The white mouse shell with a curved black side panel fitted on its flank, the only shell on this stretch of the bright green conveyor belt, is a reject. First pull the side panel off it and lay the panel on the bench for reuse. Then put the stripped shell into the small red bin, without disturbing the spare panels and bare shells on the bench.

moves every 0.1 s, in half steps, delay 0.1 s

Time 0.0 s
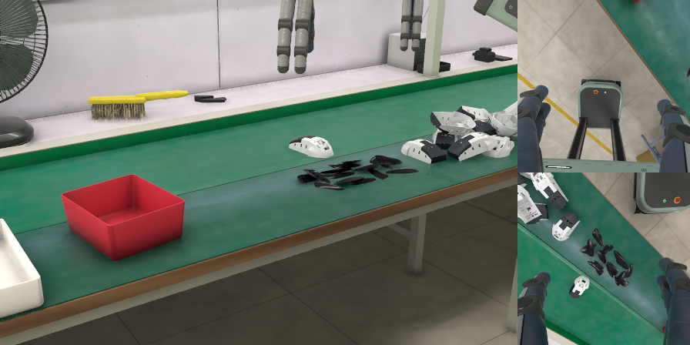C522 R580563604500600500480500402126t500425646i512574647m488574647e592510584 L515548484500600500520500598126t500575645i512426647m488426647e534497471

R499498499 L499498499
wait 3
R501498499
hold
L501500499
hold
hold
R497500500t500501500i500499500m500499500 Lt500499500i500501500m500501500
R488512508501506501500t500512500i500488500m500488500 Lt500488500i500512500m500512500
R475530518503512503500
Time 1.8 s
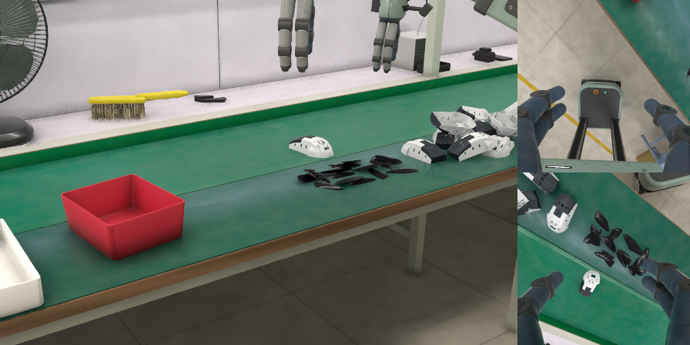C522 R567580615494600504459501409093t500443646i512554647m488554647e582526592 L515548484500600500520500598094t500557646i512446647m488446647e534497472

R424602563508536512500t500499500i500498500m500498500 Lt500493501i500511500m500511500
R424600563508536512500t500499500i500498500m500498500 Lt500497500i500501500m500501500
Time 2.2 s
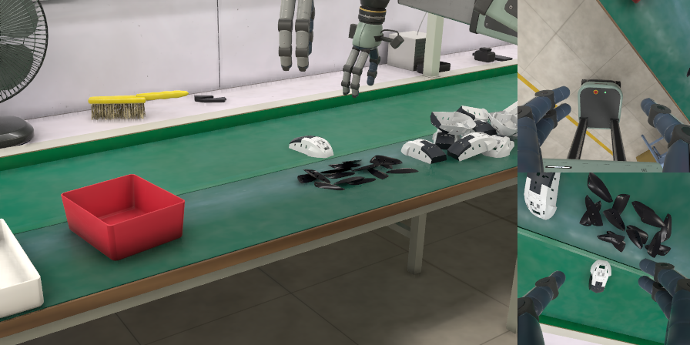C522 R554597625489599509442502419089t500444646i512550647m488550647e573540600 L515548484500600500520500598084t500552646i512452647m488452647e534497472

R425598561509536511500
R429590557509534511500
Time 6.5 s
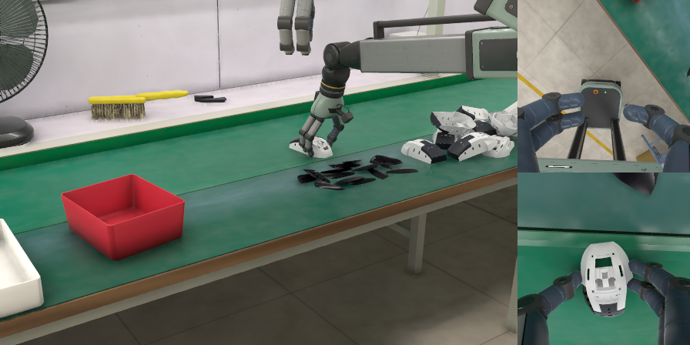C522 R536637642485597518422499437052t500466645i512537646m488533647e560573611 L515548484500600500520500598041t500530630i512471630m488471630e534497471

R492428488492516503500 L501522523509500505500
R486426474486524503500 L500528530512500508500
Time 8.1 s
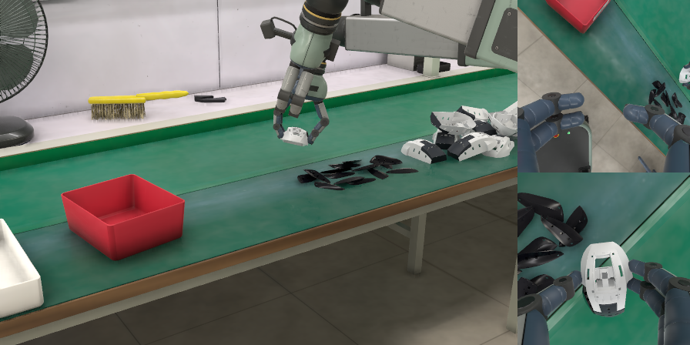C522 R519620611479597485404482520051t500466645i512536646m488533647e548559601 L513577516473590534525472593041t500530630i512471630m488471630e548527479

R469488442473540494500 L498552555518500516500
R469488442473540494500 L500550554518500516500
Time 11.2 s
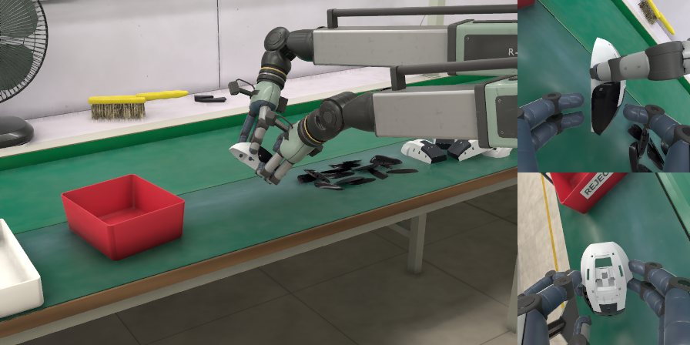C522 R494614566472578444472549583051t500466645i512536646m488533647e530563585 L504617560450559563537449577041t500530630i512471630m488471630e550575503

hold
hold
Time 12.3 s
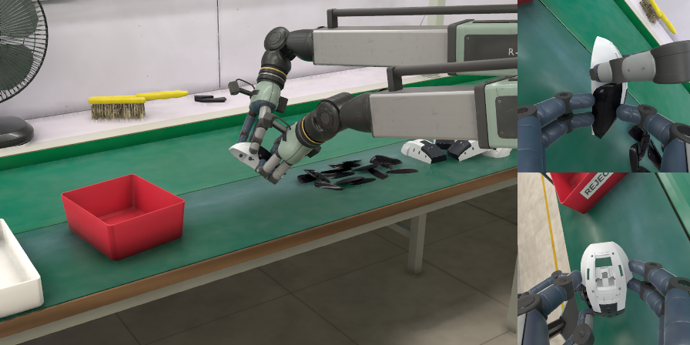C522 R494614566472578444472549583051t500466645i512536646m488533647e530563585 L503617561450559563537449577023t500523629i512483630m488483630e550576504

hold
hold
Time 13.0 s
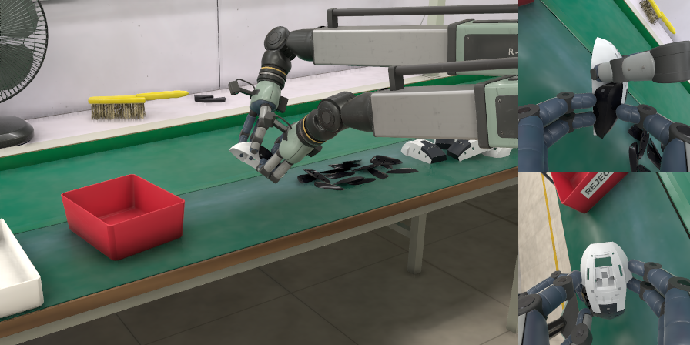C522 R494613566473578444472549582051t500466645i512535646m488533647e531563585 L504617560450559563537449577021t500522630i512484631m488484631e550575503

L508486488
Ri500482497 L508486488
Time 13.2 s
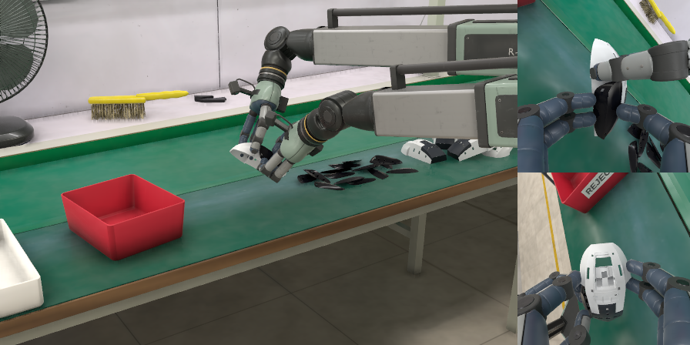C522 R494613566473578444472550582050t500465645i512533646m488531646e531563584 L504616559450560563537449577021t500522630i512484632m488484631e551575502

L509486487
L511484485
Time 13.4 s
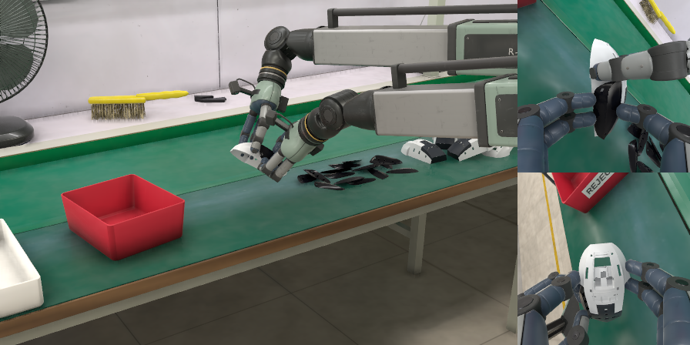C522 R494613565473578444472550582051t500464645i512533646m488531646e531563584 L505616559451560563537449578021t500522630i512484632m488484631e551574502

Rt500529492i500484496m500484495 L512484484t500497497i500504497
L511486485
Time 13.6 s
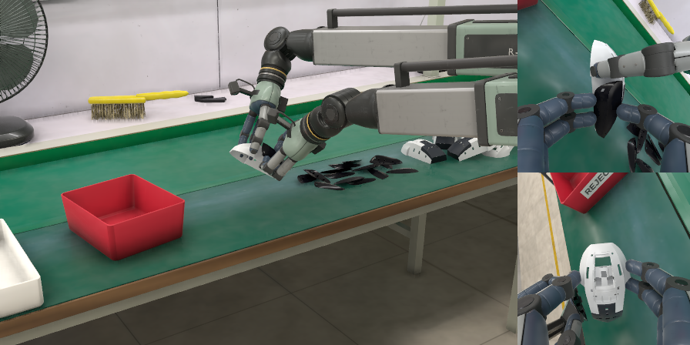C522 R494614566472578444472549583050t500465645i512534646m488532646e530563585 L506614557450559563537449577021t500523630i512484631m488485631e552573500

Rt500527492i500482496m500482495 L508488488
L505490491
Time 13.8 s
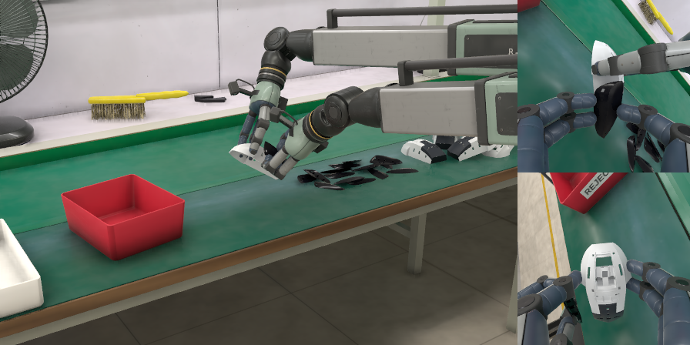C522 R494614566472578444472549583050t500466645i512535646m488533646e530563585 L507614557450559563537449577021t500523629i512484631m488485631e553572499

hold
hold
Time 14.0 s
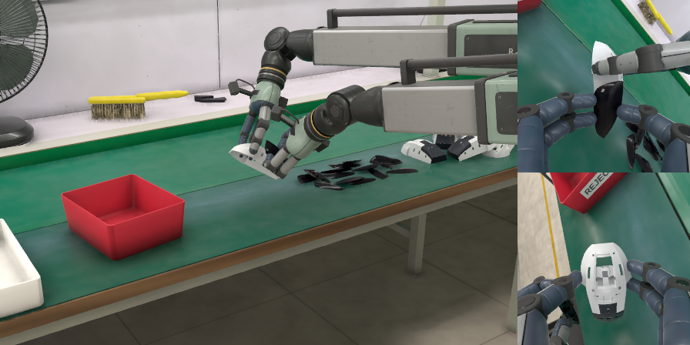C522 R494614566472578444472549583050t500466645i512535646m488533646e530563585 L507613556450559563537449577021t500523629i512484631m488485631e553572499

L501498499
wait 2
L512492487499500499500
L524488476496498496500
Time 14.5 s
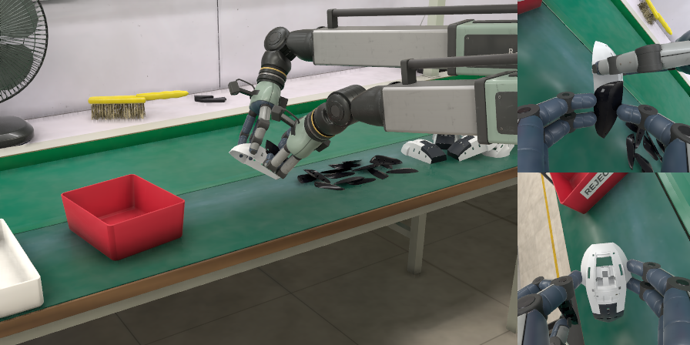C522 R494614566472578444472549583050t500466645i512535646m488533646e530563585 L507613556450559563537449577021t500523629i512484631m488485631e554572499

L529494477490496488500
L528508485481492477500
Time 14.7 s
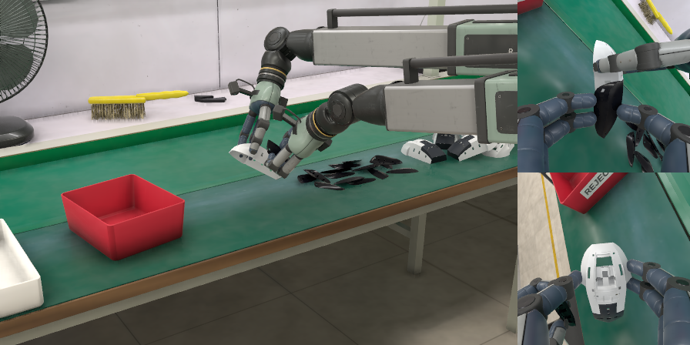C522 R494614566472578444472549583050t500466645i512535646m488533646e530563585 L509612554451561562536449578021t500523629i512484631m488485631e556570497

L522524496475490469500
L521532500470488465500
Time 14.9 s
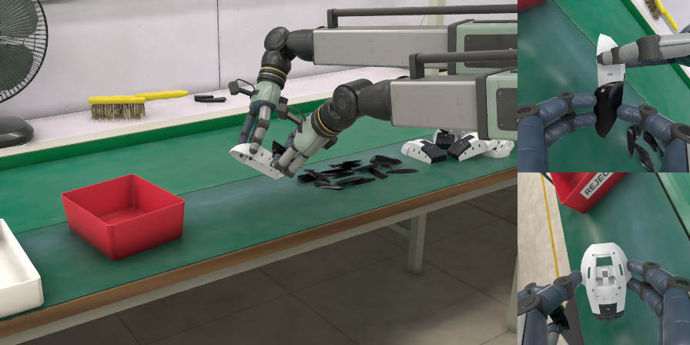C522 R494614566472578444472549583050t500466645i512535646m488533646e530563585 L512613553454567558531451582021t500523629i512484631m488485631e555568500

L520538502470486465500
L520540502470486465500
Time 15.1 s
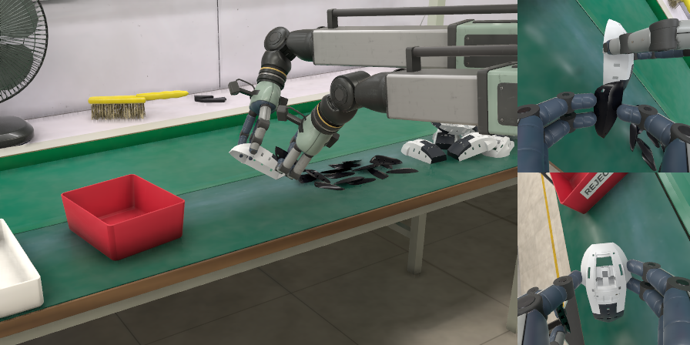C522 R494614566472578444472549583050t500466645i512535646m488533646e530563585 L513616553459576550524456586021t500523629i512484631m488485631e554566504

L521542503470486465500
L521542503467486465500
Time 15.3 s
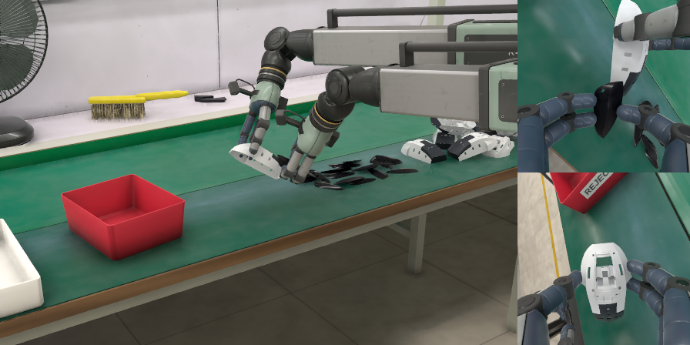C522 R494614566472578444472549583050t500466645i512535646m488533646e530563585 L515620553465584542516461591021t500523629i512484631m488485631e551566509

L521542503467486465500
L521540503467486467500
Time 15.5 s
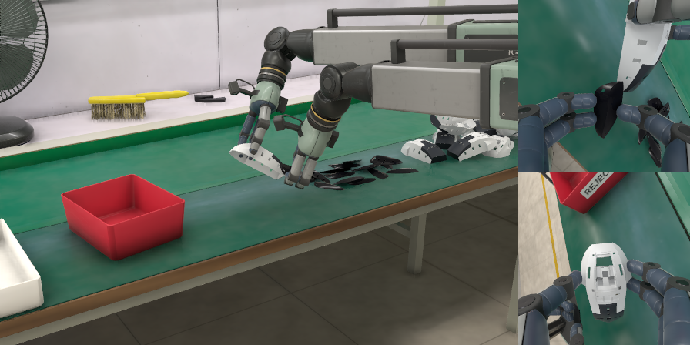C522 R494614566472578444472549583050t500466645i512535646m488533646e530563585 L517624553472590533509468594021t500523629i512484631m488485631e549566515

L517538502469486469500
L514536502472486472500
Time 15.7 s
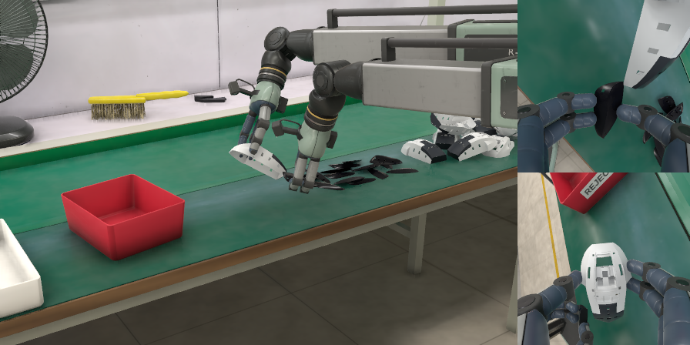C522 R494614566472578444472549583050t500466645i512535646m488533646e530563585 L519628553479595524503476597021t500523629i512484630m488485631e546567520

L511538502478490480500
L510540501487494488500
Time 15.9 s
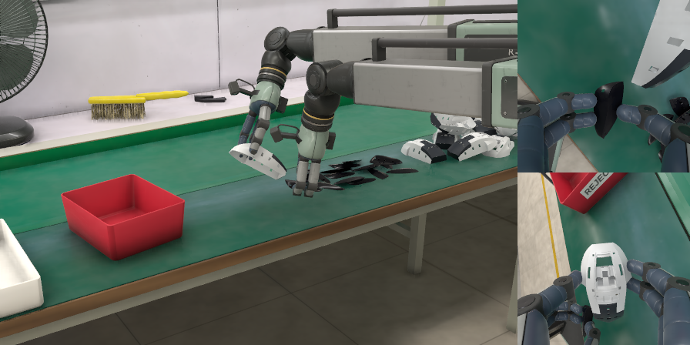C522 R494614566472578444472549583050t500466645i512535646m488533646e530563585 L520631553486598516497484599021t500523629i512484630m488485631e543568525

L508546500
L504546498t500498499i500502499m500501499
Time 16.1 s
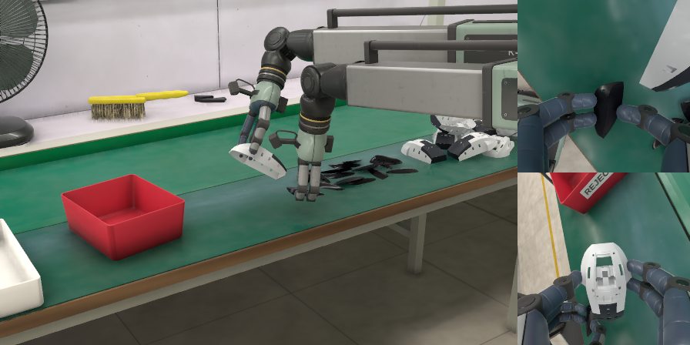C522 R494614566472578444472549583050t500466645i512535646m488533646e530563585 L521634553489599512495488599021t500523629i512484630m488485631e542571527

L501534499t500499500i500501500m500501500
Lt500501500i500499500m500499500
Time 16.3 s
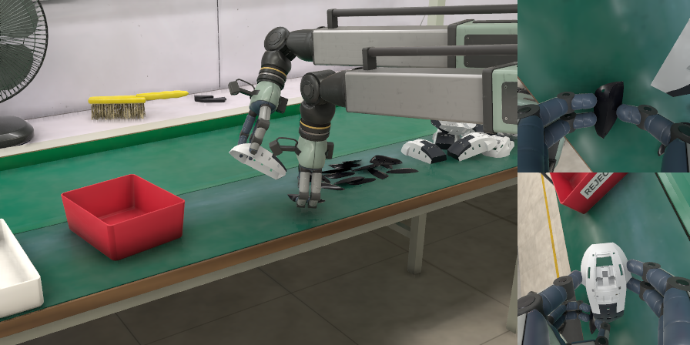C522 R494614566472578444472549583050t500466645i512535646m488533646e530563585 L521638553489599511495488599021t500523629i512484630m488485630e543574527

Lt500504500i500496500m500496500
L501500499t500506500i500494500m500494500
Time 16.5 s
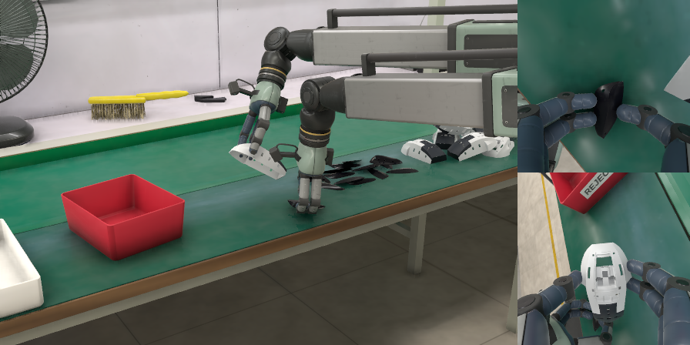C522 R494614566472578444472549583050t500466645i512535646m488533646e530563585 L521640553489599511495488599022t500523629i512484631m488485631e542575527

Lt500508501i500489500m500488500
Lt500503500m500491500
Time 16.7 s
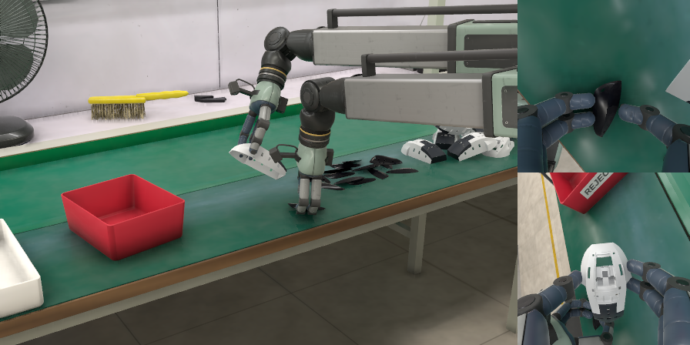C522 R494614566472578444472549583050t500466645i512535646m488533646e530563585 L521640553489599511495488599029t500527629i512480631m488481631e543575527

Li500494500
hold
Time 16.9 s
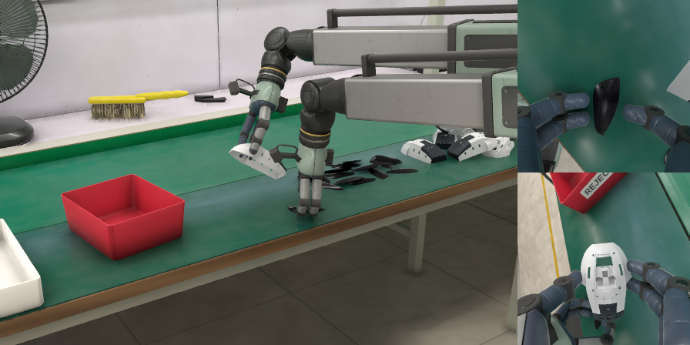C522 R494614566472578444472549583050t500466645i512535646m488533646e530563585 L521640553489599511495488599038t500530629i512474631m488474631e543575527

Lt500499500
hold
hold
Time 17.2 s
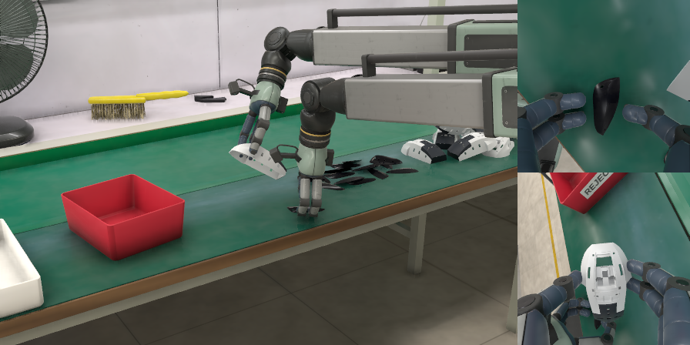C522 R494614566472578444472549583050t500466645i512535646m488533646e530563585 L521640553489599511495488599038t500528629i512473631m488473631e543575527

hold
L499478499
L497454497
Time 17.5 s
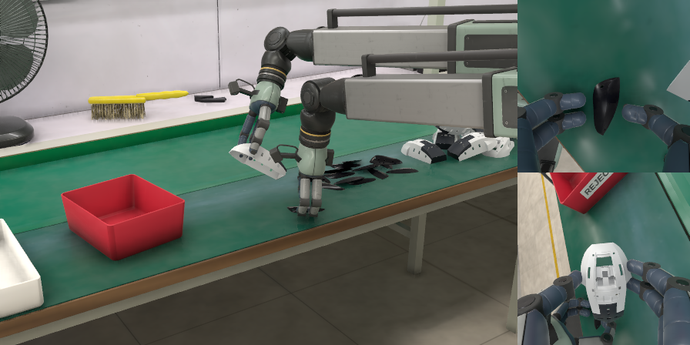C522 R494614566472578444472549583050t500466645i512535646m488533646e530563585 L521640553489599511495488599038t500528629i512473631m488473631e543575527

L491424489
R497496494501502501500 L482408475500498500500
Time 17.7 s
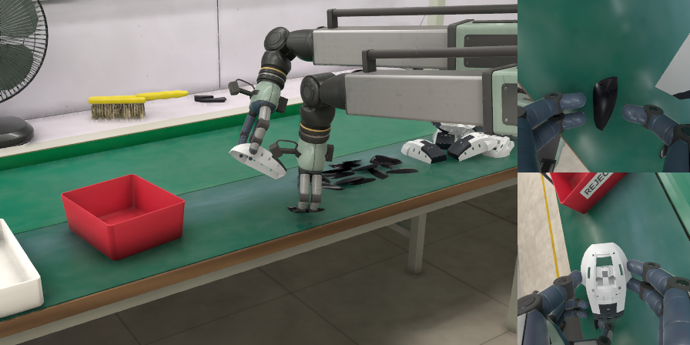C522 R494614566472578444472549583050t500466645i512535646m488533646e530563585 L521634553489599511495488599038t500528629i512473631m488473631e542570526

R481488482506506503500 L462412446500490500500
R460478466510512507500 L441426419500482500500
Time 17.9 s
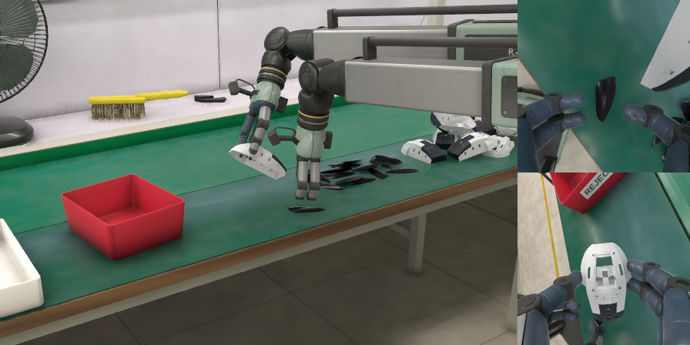C522 R493613565471579445473548583050t500466645i512535646m488533646e530563584 L519627550489599511494488599038t500528629i512473631m488473631e541564524

R432466444519518509500 L426444397499478499500
R413456429525524514500 L419456388499476499500
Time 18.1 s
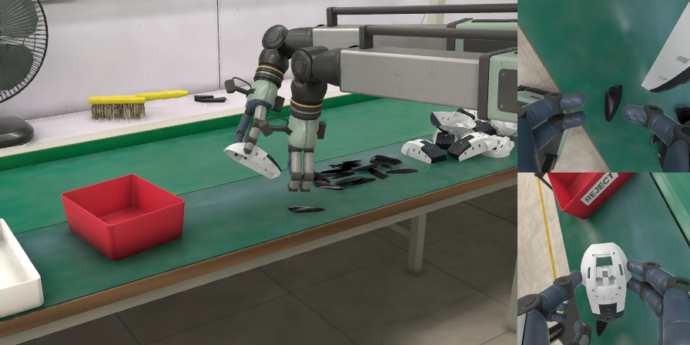C522 R489611562468580449475544586050t500466645i512535646m488533646e529560578 L513622542489599511487488598038t500528629i512473631m488473631e536560517

R399452415529528516500 L417462386500476500500
R393452410530530517500 L416464385500476500500
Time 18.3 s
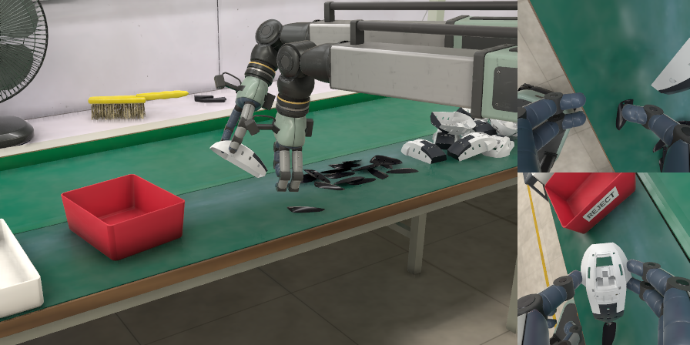C522 R480608556461582459480536591050t500466645i512535646m488533646e526556568 L506619533488599510481488597038t500528629i512473631m488473631e531557510

R390456407532530518500 L416466385500476500500
R387462407531532520500 L416466385500476500500
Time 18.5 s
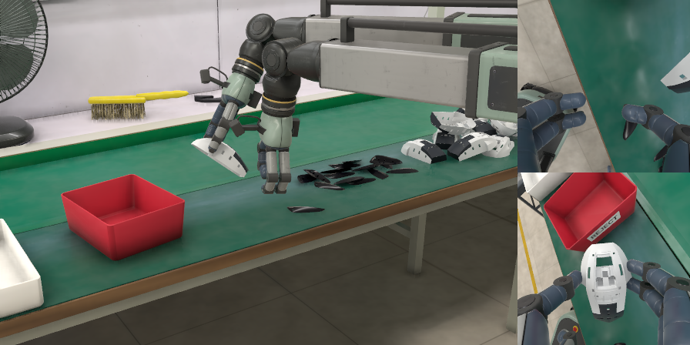C522 R471604549454584469487528595050t500466645i512535646m488533646e522553556 L499616524488599509474488596038t500528629i512473631m488473631e526555502

R385468406532532521500 L416464385500476500500
R385472406532532521500 L416464385500478500500
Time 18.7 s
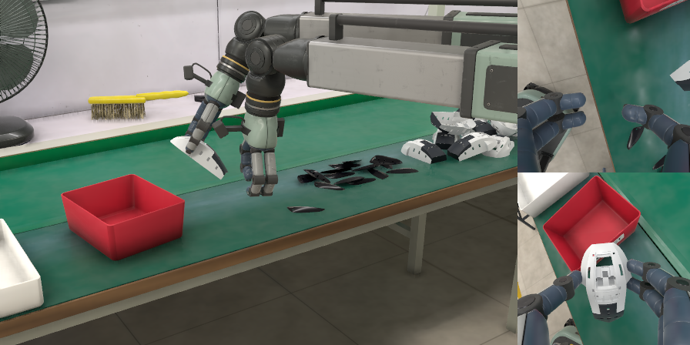C522 R462602542448583481494519598050t500466645i512535646m488533646e517551544 L493614515487599508468488594038t500528629i512473631m488473631e520552495

R385478406532532521500 L416464385499478501500
R390482407529530521500 L416464385499476501500
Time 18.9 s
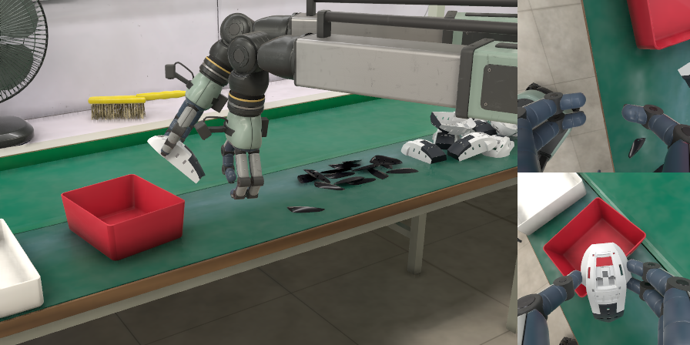C522 R452600535442581493502510600050t500466645i512535646m488533646e512550532 L486611506487599508462488592038t500528629i512473631m488473631e514550487

R404488421526526519500 L416466385499476501500
R425492437521520516500 L416466385500476500500
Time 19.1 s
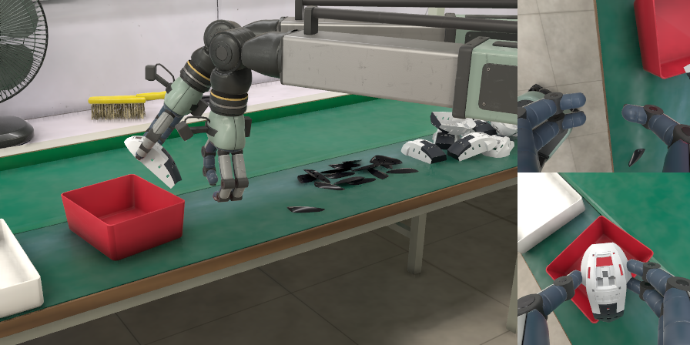C522 R444599528438578504509502600050t500466645i512535646m488533646e506551521 L479608496486599507456488589038t500528629i512473631m488473631e509548480

R453494460513514509500 L420466389500478500500
L426468397500480500500
